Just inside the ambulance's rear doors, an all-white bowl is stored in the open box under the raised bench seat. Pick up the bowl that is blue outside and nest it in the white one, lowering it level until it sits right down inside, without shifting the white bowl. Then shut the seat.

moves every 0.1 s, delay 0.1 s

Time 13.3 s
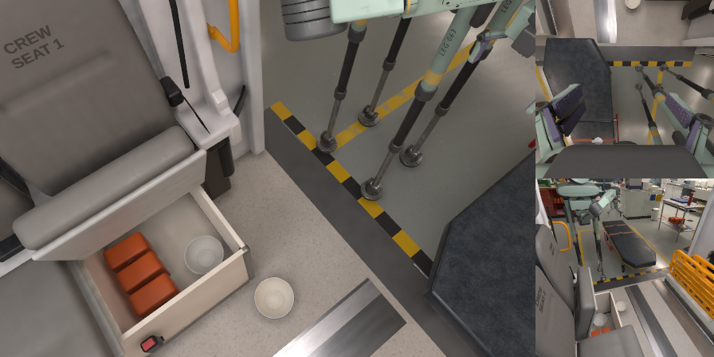C564 R600634366500600500440500580120e513597372

hold
R500501500
R500504500e500504500
R500507500e500508500
R500510500e500511500
R500514500e500514500
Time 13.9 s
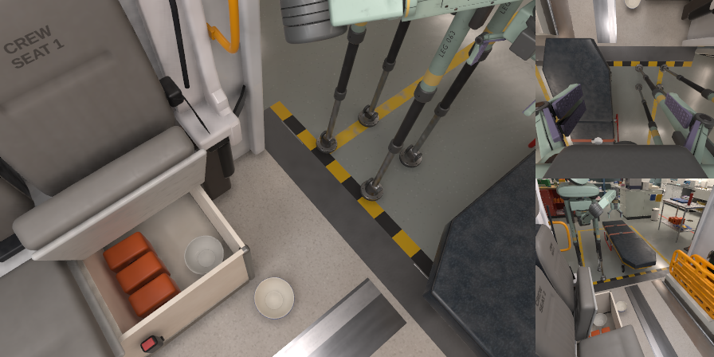C564 R600636366500600500440500580120e513598372

R500518500e500517500
R500520500e500520500
R500522500e499522500
R500526500e499524500
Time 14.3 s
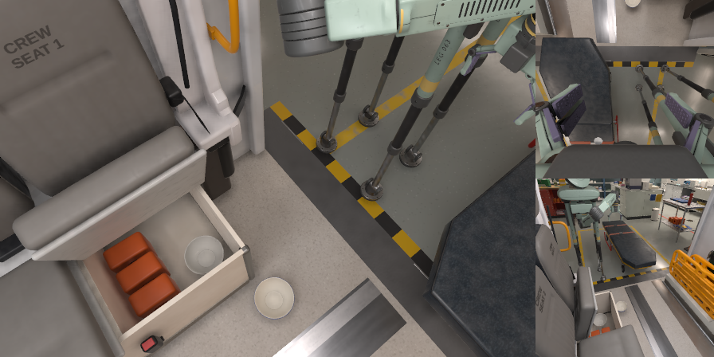C564 R600642366500600500440500580120e513606371

R500526500e499523500
R500524500e499522500
R500520500e500521500
R500520500e500522500
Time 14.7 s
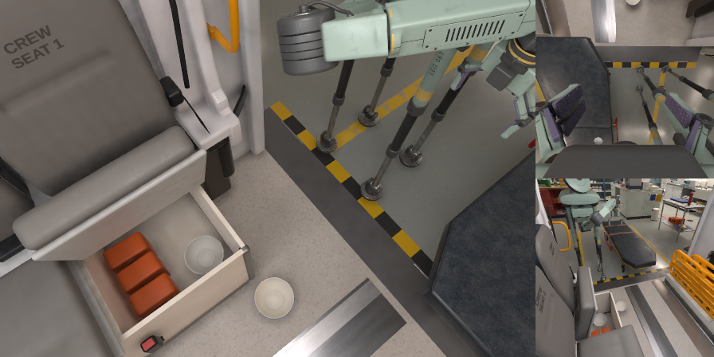C564 R600653366500600500440500580120e512616371

R500520500e500521500
R500521500e500521500
R500522500e500521500
R500521500e500521500
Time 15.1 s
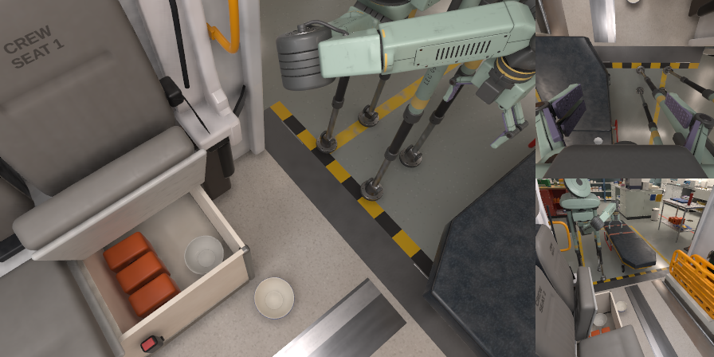C564 R600662366500600500440500580120e512625371

R500520500e500521500
R500522500e500522500
R500521500e500521500
R500520500e500521500
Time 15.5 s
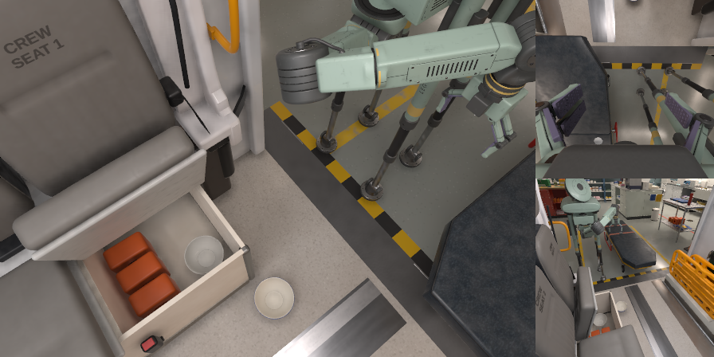C564 R600673366500600500440500580120e512635371

R500521500e500521500
R500521500e500521500
R500519499e500520500
R500520500e500520500
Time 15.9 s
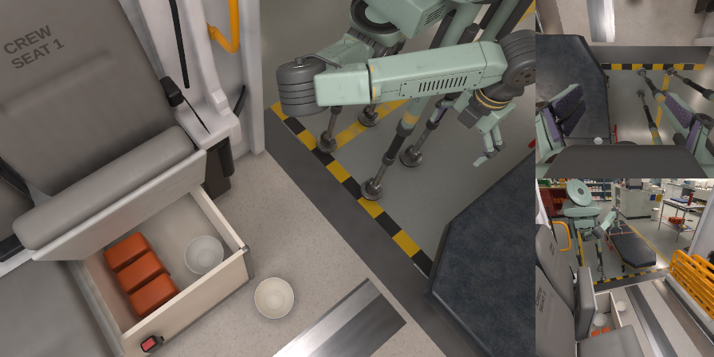C564 R599681366500600500440500580120e512644371

R500521500e500521500
R500521500e500521500
R500520500e500520500
R500521500e500521500
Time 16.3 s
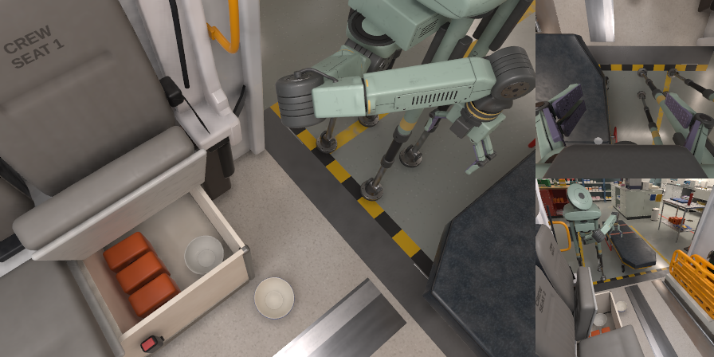C564 R600691366500600500440500580120e512653371

R500520500e500521500
R500521500e500521500
R500520500e500520500
R500520500e500520500
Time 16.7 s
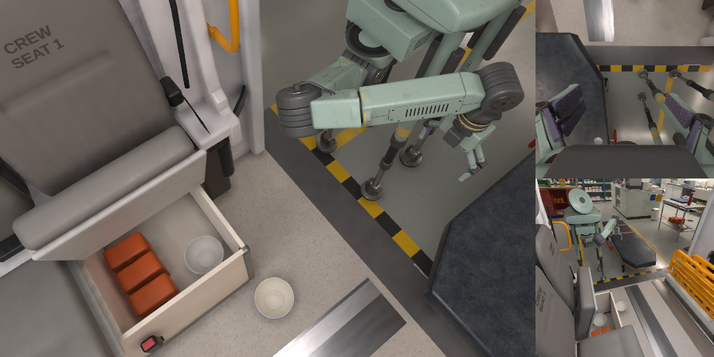C564 R599700366500600500440500580120e512662371

R500521500e500520500
R500520500e500520500
R500518500e500519500
R500520500e500520500
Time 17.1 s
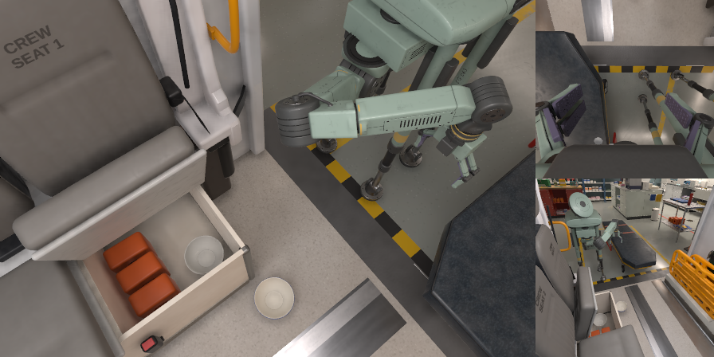C564 R599709366500600500440500580120e512671371

R500520500e500520500
R500520500e500520500
R500519500e500520500
R500516500e501518501
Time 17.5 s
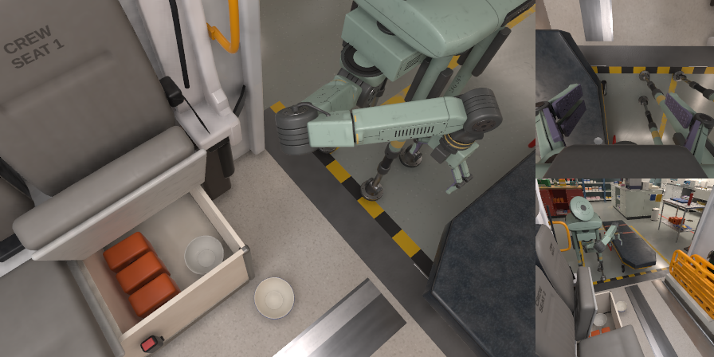C564 R599718366500600500440500580120e512680371

R500513500e501517501
R500510500e501512500
R500507500e500507500
hold
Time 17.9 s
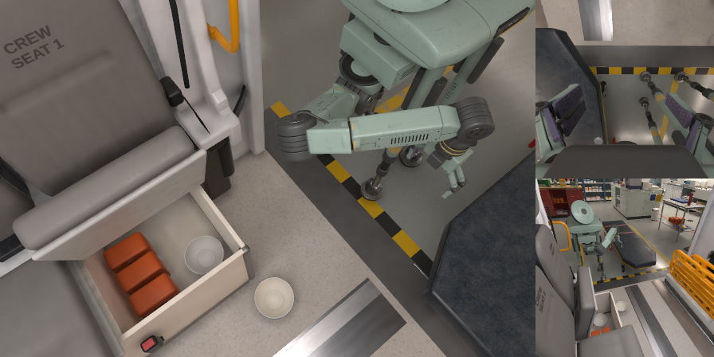C564 R599724366500600500440500580120e513687372

hold
hold
R497507495501498501500
R494515489503497502500
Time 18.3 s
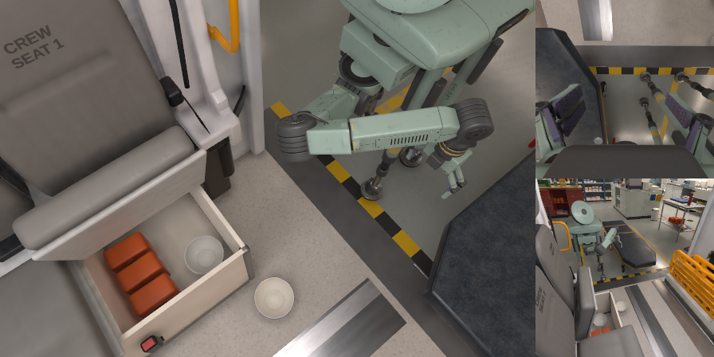C564 R600724366500600500440500580120e513687372

R490525481505495504500
R486533474506493505500
R483538470506492506500
R481540470506492506500e498514495
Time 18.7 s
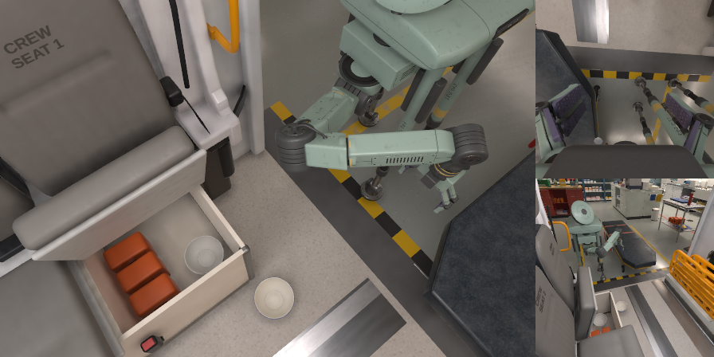C564 R595735358495600507434491575120e512694368

R479540469505493506500e497507499
R477540469504494505460e499508498
R476541469504494505460e498503500
R476539470503495505460e500505498
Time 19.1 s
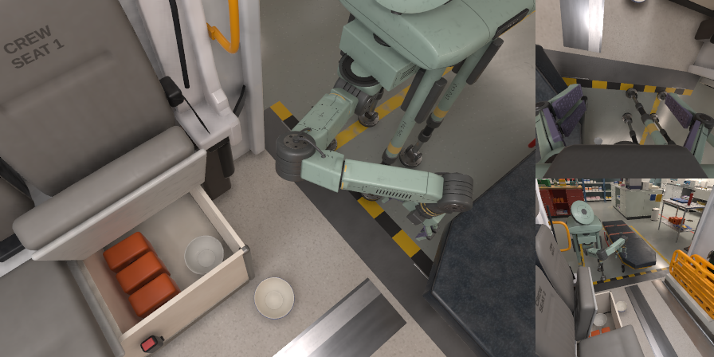C564 R586752344485598515428478566120e511700366

R475538470502495504460e499513496
R474540471502496504460
R473538472501497503460
R472539472501497503460e500510497
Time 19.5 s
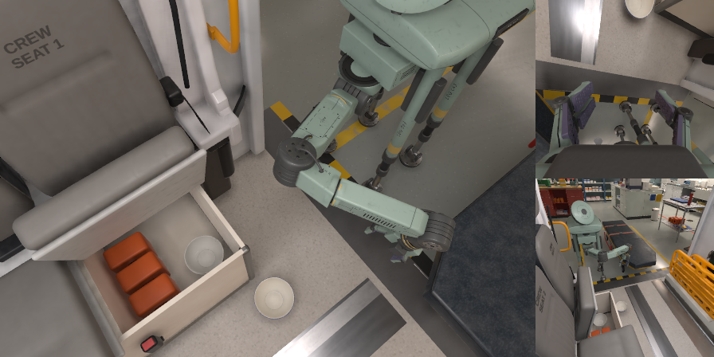C564 R575770332477595519425470559091e511705364

R472538473501497503460e502503498
R470538472501498503467e501510497
R470537474e499516497
R470538475500499501500e499519497
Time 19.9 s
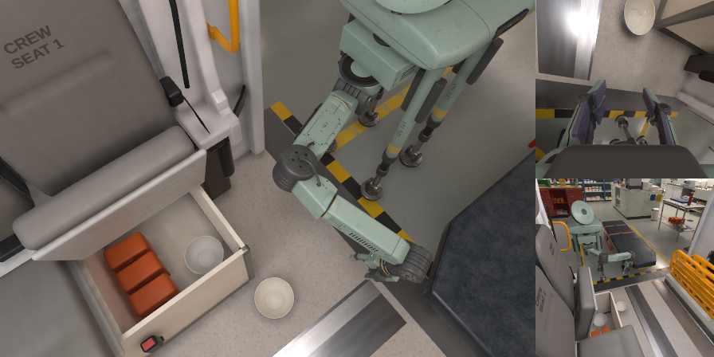C564 R563787320472594522424465555054e512710363

R469538475e498521498
R468538475e498523498
R467538477
R468538479499501500500
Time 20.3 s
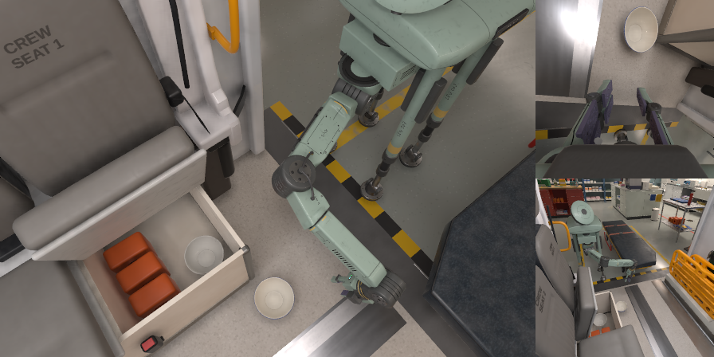C564 R551802310471593522424463554039e511720361

R466540478498502500500
R466539480498502500500e500529501
R467539482498502499500e501531501
R467540484498502499500
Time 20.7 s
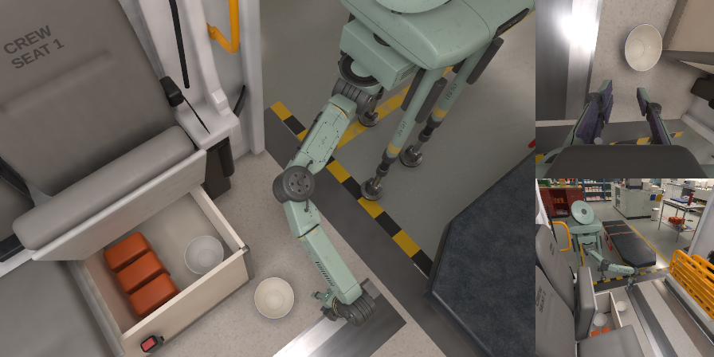C564 R535821300472593522426464556039e512732361

R469540487
R474537491498501500500
R483528496
R490519499499501500500
